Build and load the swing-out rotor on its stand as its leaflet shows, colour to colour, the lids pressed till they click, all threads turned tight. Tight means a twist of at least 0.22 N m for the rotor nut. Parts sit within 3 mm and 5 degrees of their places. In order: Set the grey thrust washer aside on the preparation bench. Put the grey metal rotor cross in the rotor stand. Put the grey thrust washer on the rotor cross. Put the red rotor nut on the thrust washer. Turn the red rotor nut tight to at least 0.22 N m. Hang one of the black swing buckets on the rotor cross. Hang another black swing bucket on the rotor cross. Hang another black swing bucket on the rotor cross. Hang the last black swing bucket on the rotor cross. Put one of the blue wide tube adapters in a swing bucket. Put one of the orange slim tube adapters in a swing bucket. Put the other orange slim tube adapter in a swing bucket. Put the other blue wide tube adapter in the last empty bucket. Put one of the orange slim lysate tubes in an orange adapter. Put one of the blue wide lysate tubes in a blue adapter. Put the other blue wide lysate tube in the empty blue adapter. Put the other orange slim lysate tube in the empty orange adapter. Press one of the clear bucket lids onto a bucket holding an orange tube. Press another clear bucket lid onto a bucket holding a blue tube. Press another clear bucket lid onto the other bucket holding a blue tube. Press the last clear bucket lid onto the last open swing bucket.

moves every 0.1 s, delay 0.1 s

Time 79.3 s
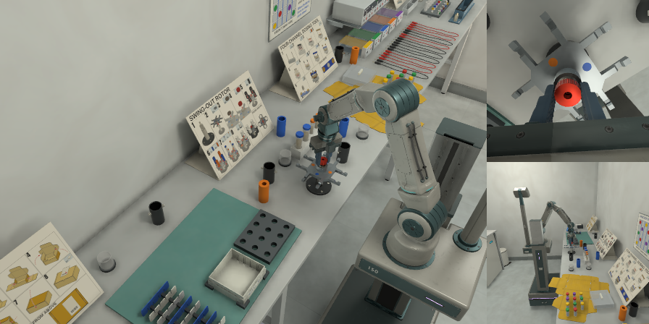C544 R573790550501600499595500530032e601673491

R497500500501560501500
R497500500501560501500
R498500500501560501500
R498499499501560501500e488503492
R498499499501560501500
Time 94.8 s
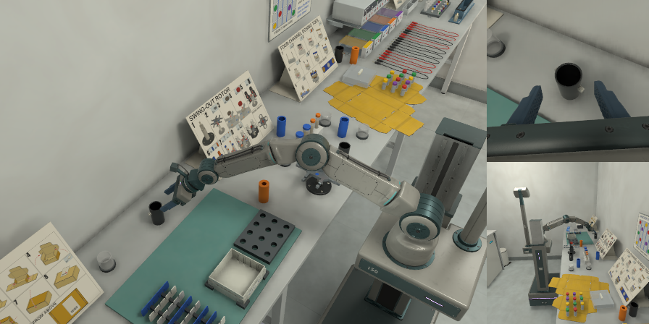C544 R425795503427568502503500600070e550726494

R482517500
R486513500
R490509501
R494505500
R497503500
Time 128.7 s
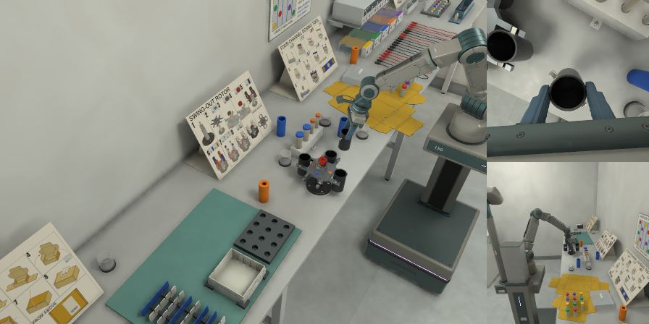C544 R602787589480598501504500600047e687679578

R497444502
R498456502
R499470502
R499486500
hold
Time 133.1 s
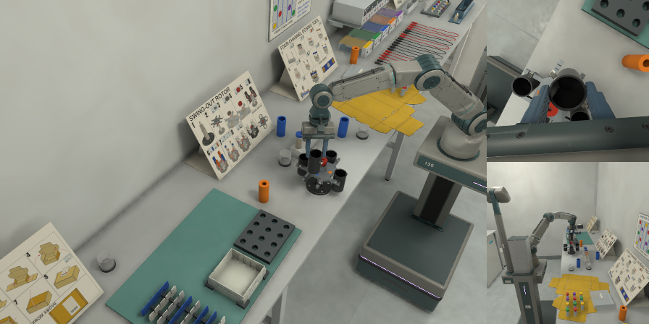C544 R563769535503598479400501492047e647696560

R500514500500490500500e493508500
R500504501500496500500
hold
hold
R501503500
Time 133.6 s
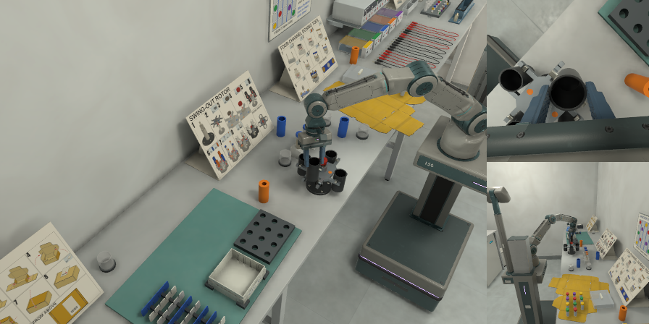C544 R563776534507598480404501473047e643700560

R502507500
R503511501
R502512501
R500517501
R500523500
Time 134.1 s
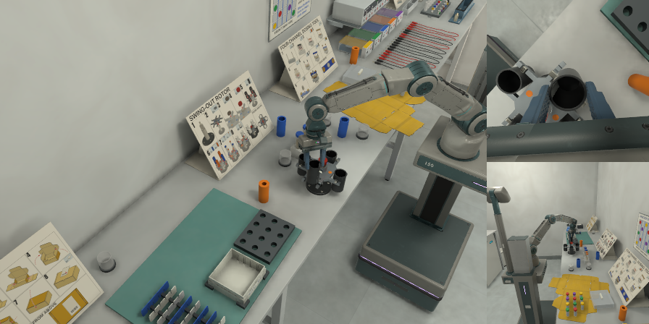C544 R563780534507598479404501474047e643700560

R500527500
R500525500
R500521500
R500515500
R500510500
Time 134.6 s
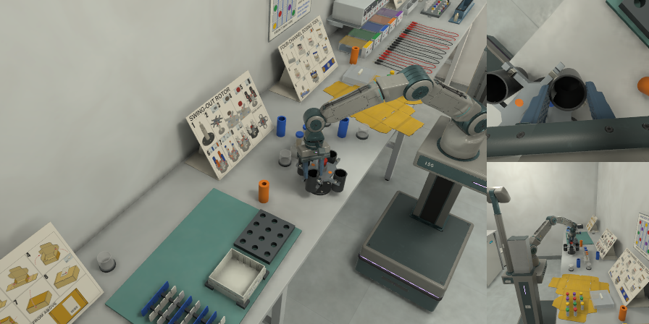C544 R563793534507598480404502474047e640704559

R500508500
R500506500
R500504501
hold
hold
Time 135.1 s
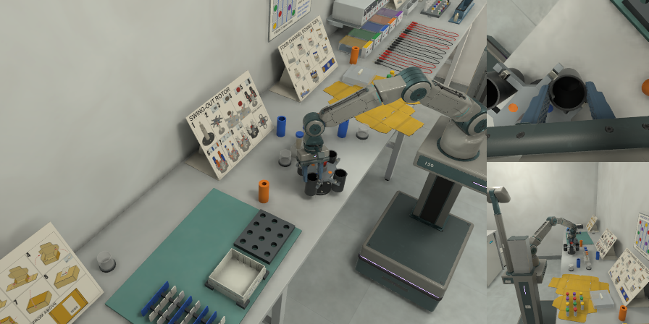C544 R563796534507598479404501474047e639706559

R500501500500500500512
hold
hold
hold
R500493501
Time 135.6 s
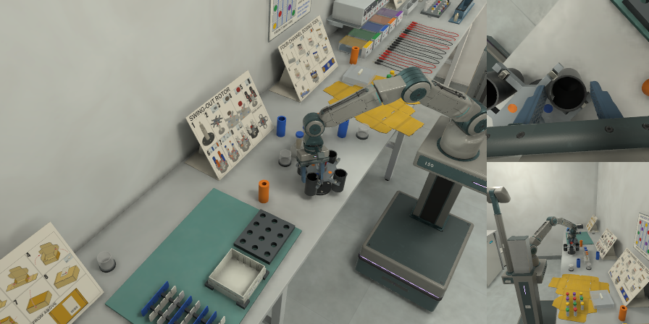C544 R563797534507598479404501474059e639706559

R500481501
R507469507501502501504
R518463519502506501500
R529467533502509500500
R536479544502512500500e535460512
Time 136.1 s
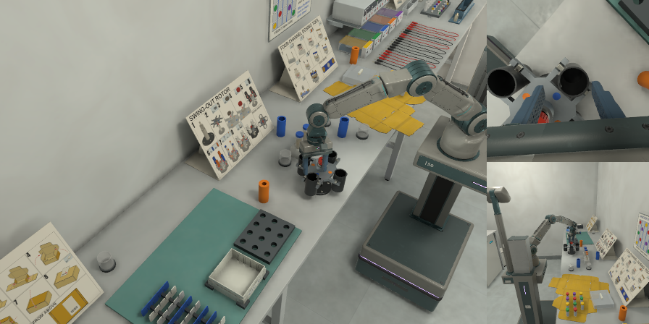C544 R566786538505598480403501477063e645698561

R539491550503514500500
R540497552504515500500
R539501554505516500500
R536504556505516500500
R533504557505517499500
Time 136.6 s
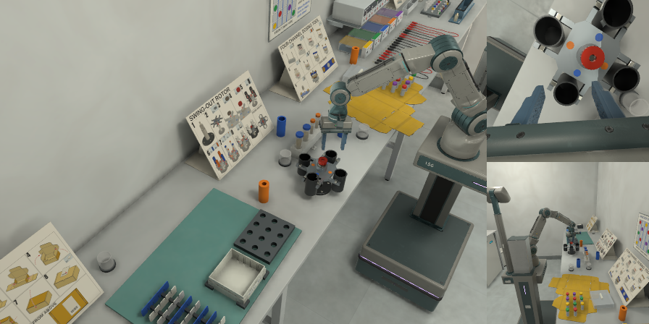C544 R585781563500599485400500502063e662680568

R530504560504518499500
R526504561504518499500
R523505563505517498500
R520505564505516498500
R518506564504515498500
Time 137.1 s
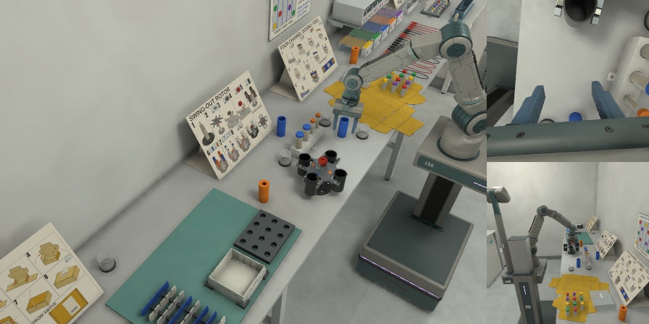C544 R599783591498600492405500530063e670674576

R516506564503514498500e491505513
R514508563503512498500
R510510554503509499500
R507511540502506499500
R504509522501503500500
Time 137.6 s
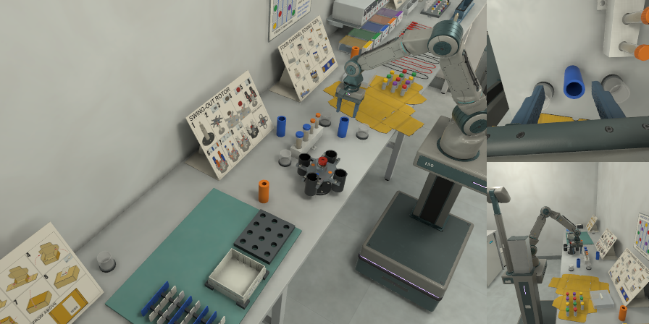C544 R607787626500600499416501554063e665677585

R502505508501502500500
hold
hold
hold
hold
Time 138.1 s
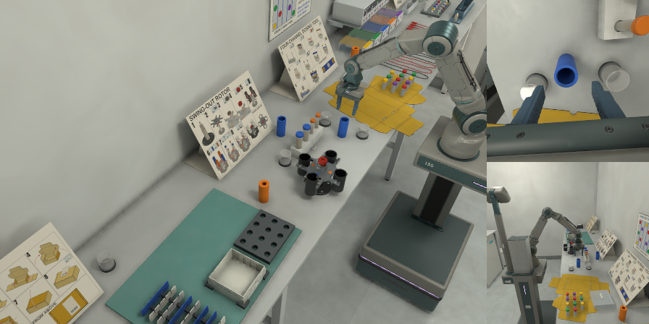C544 R609789632500600500418500557063e663678587

R500507498
R500515496
R500522496
R500523498
R501521499
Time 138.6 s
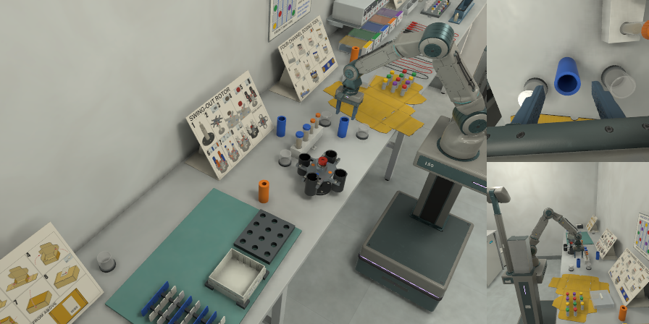C544 R608796630500600500418500557063e660680587

R501516500
R500510500
R500506500
R500503500
hold
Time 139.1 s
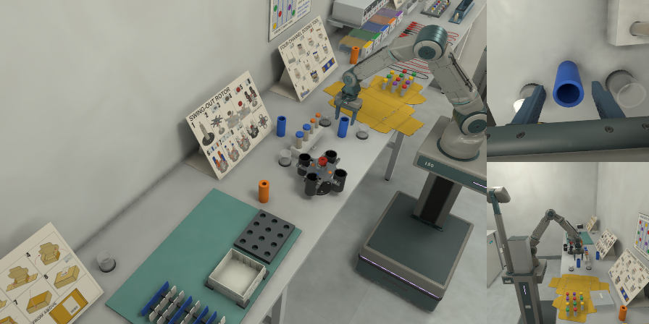C544 R609802630500600500418500557063e657683588

hold
R500500500500499500471
hold
hold
hold
hold
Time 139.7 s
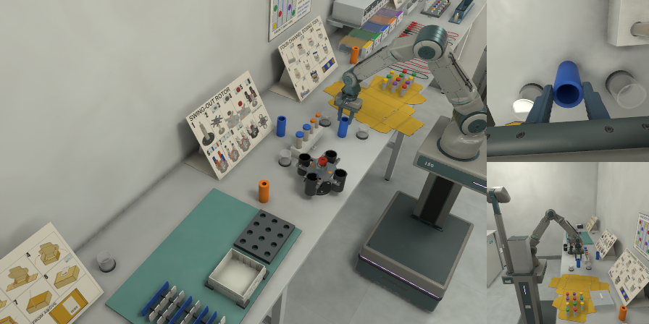C544 R609803630500600500417500556039e656683589

R499499500500500500494
hold
R500500500
hold
R500492498
R498478496
R493465486
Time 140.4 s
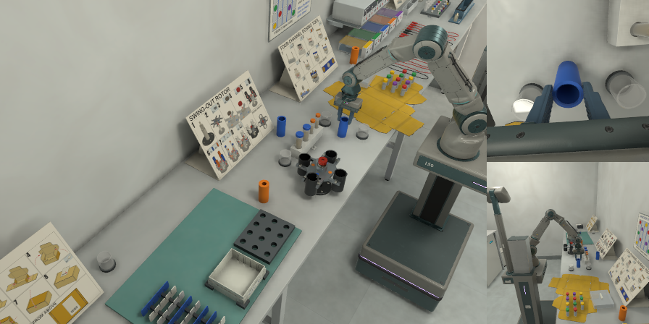C544 R609802630500600500417500556039e657683588

R486457471
R479457457
R475462449
R473468445e508496474
R472472442
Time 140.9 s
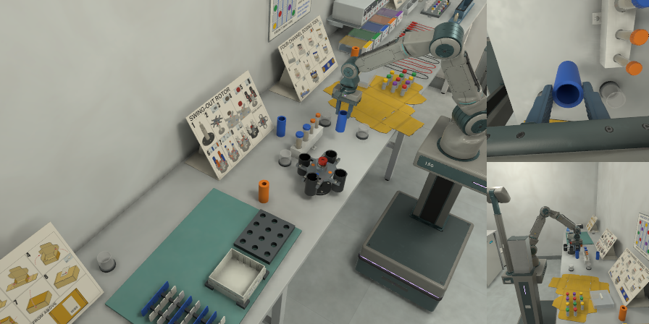C544 R602784617500600500417500556039e666676579

R472474441499501500500
R472476441
R471476441
R471476441
R471477441
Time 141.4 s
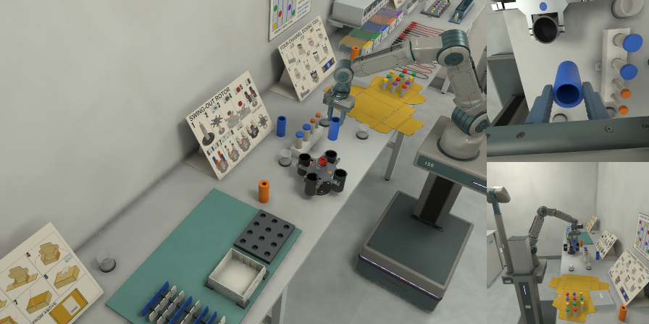C544 R586768584501600500418501557039e666677567

R471477441
R471479440
R471483439
R472494441e475530476
R472509443e473535475
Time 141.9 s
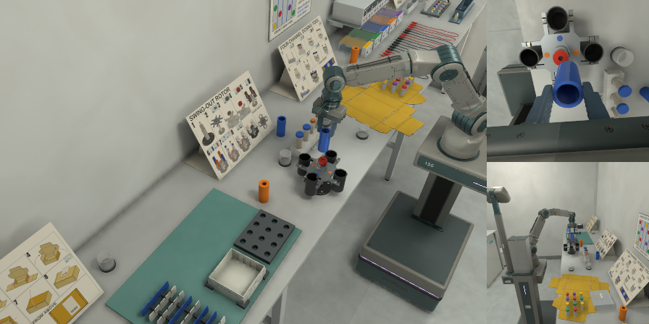C544 R572757553501600500418501557039e658686557

R478521455
R488528475
R496522492
R499511499
hold
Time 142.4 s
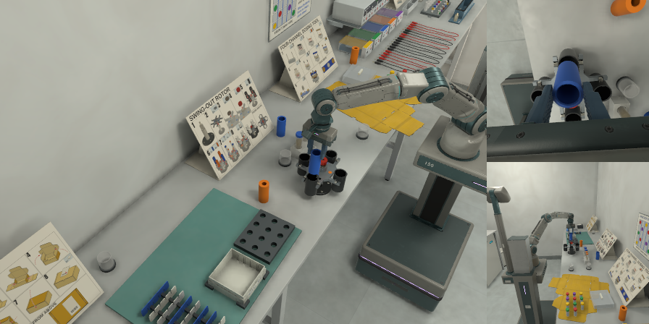C544 R563766534501600500418501557039e649699548

hold
hold
hold
R501505501
R502511501
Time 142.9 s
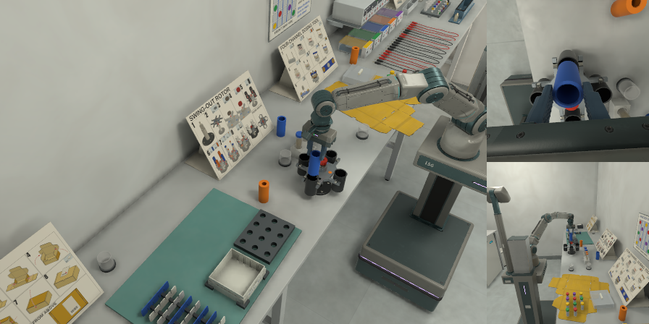C544 R563767534501600500418501557039e649699548

R501513500
R500512500
R500513500
R500515500
R500521500
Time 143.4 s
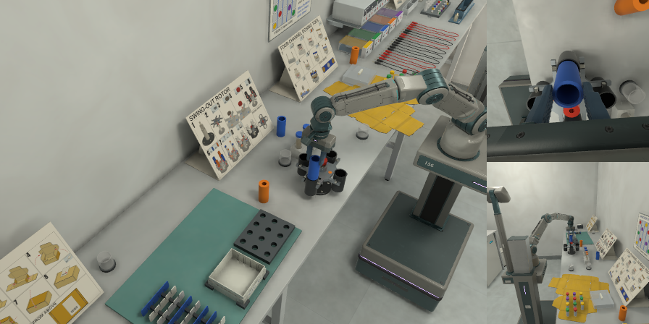C544 R563774534501600500418501557039e648700548

R500529500
R500532500
R500531500
R500525500
R500518500
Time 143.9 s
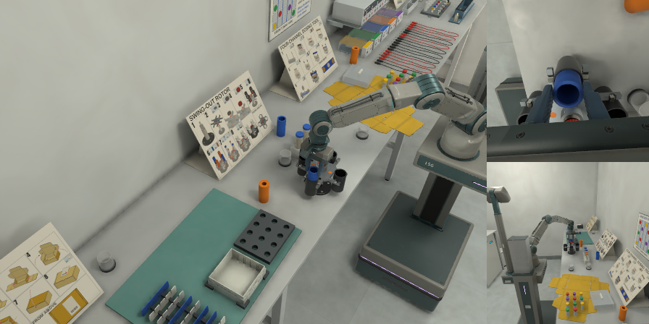C544 R563787534501600500418501557039e646704546

R500511500
R500506501
R500503501
hold
R500500500
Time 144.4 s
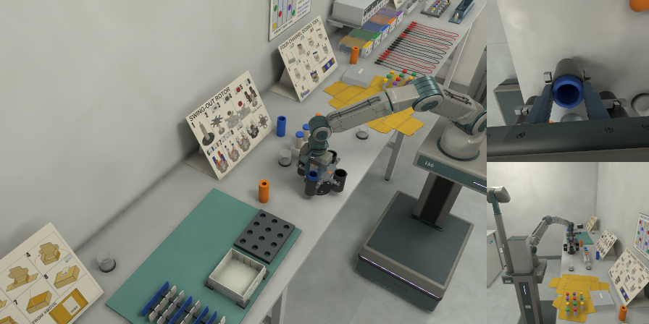C544 R563793535501600500418501557039e645705546

hold
R500500500500500500513
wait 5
R500498500
R500491500
R500481500
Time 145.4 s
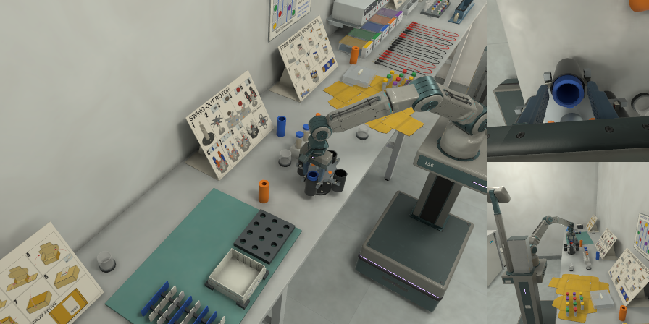C544 R563792535501600500418501557052e645705546

R498469502
R496463503
R495467504
R496477503e500500501
R497489502
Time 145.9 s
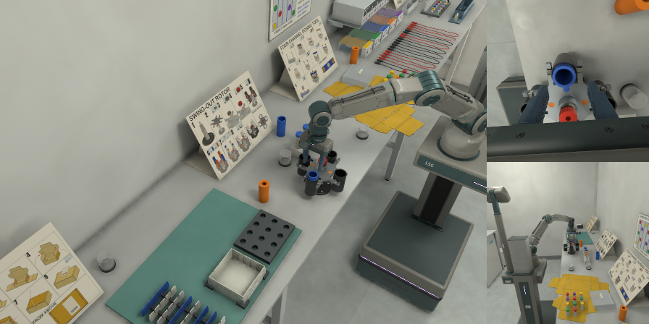C544 R561777536501600500418501557052e646702548

hold
R500500500
hold
hold
hold
B496500500
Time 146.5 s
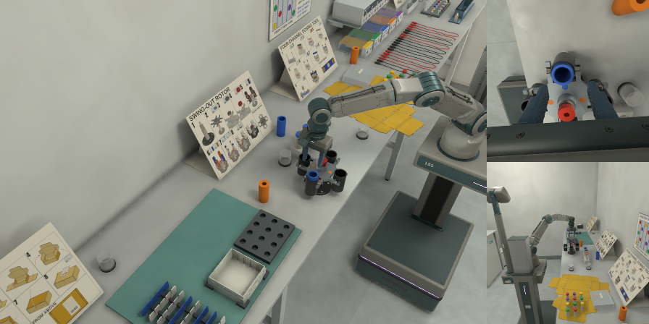C544 R561775536501600500418501557052e646702548

B485500502
B469500505
B455500508
B445499510
B441499511
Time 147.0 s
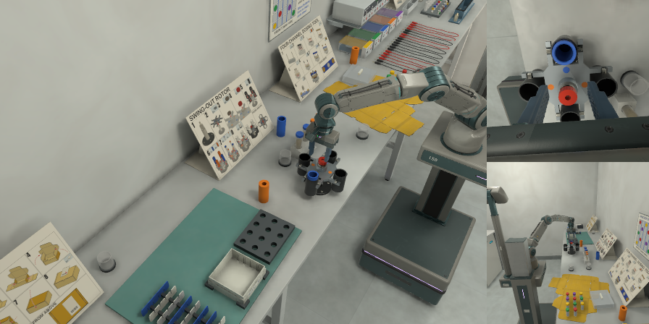C544 R568776543501600500417501556052e653703556

B443499510
B450500507
B462500505
B478500504
hold
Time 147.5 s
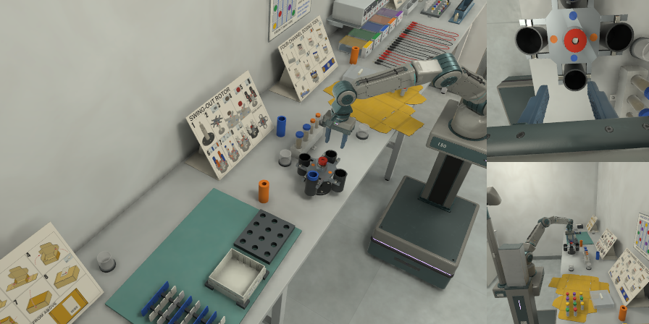C544 R585775561501600500415501553052e670702576

hold
hold
hold
hold
hold
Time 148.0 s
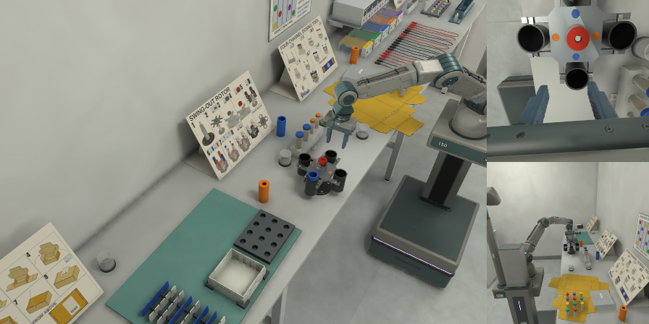C544 R586775561501600500415501553052e671702577

R504497512500502500511
R508494527499504500500
R513494545499507501500
R517497557499509501500
R519500563498511501500
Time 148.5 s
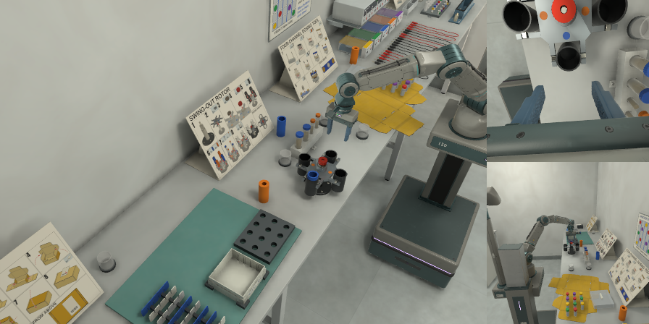C544 R589774571500600499418501557063e674696581

R519502565498512502500
R519503564498514502500
R519504563499515502500e511485520
R519504564499515502500e508488519
R519504564499516502500
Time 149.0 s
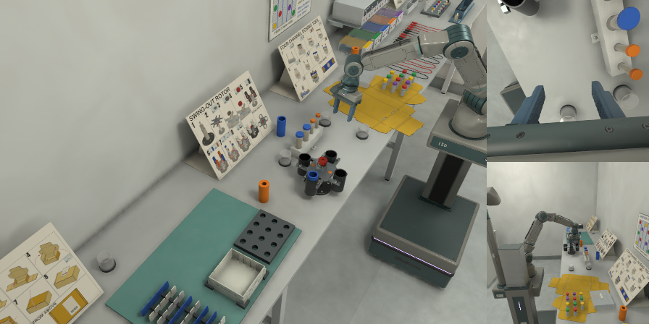C544 R599776607496600496435500576063e681684594

R519503564498517502500
R519503565498518502500
R519503565499518503500
R519504565499518503500
R519504565499519503500
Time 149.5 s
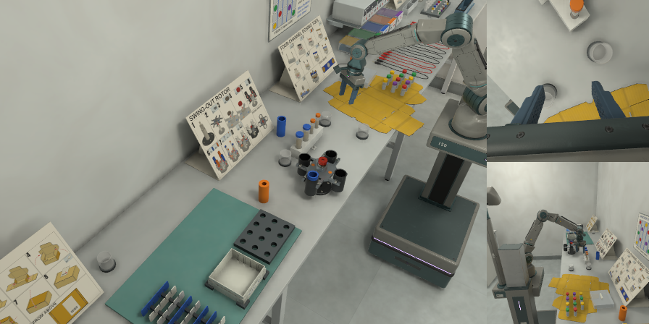C544 R609777641490599495462501592063e684680606

R519504565500519503500
R519503565500519503500e496503521
R519503565500520504500e494505522
R519504565500520504500e493506524
R519504565500520504500
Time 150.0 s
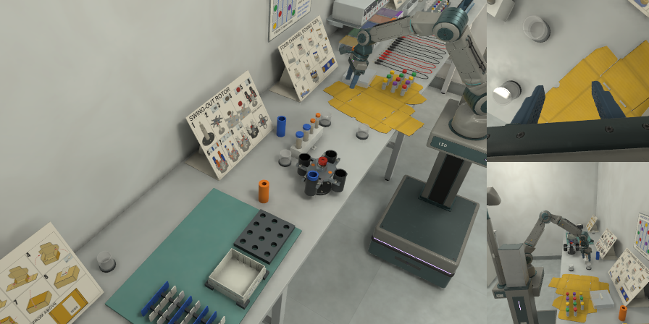C544 R618779674483598498496501600063e682681618

R519503565501519503500
R519504566501519503500
R519504566501519503500
R520504565502519504500
R520503565502518503500
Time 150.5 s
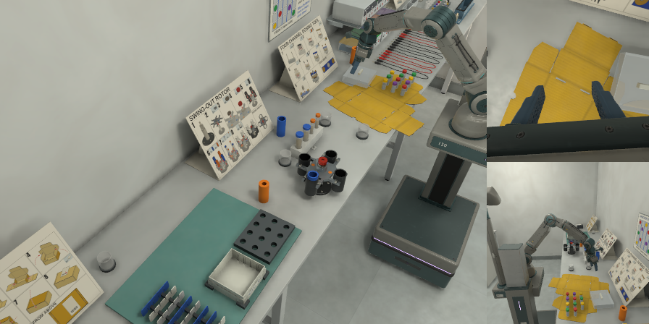C544 R627781705478597505527501596063e678686633

R520503565502518503500e492521533
R519503566502517503500e492523535
R519504565502517503500e495524537
R520503565502516503500e499526540
R520504565502515502500
